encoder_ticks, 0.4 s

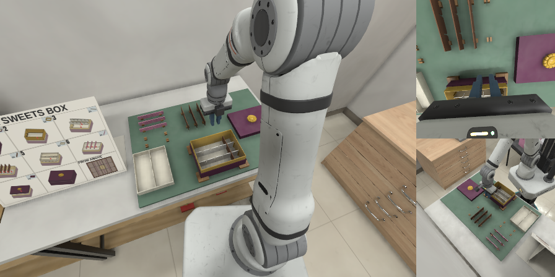R joints -13 18 119 0 44 -5, 488 101 103, -1 0 -100, 31 -95 0, 15. Torso joints 449. Camera -3 148 651, 59 -2 -80, -3 -100 0
1897,2251,3398,2050,2547,1993,15,449

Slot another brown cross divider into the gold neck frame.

1866,2404,3173,2052,2615,2023,15,449
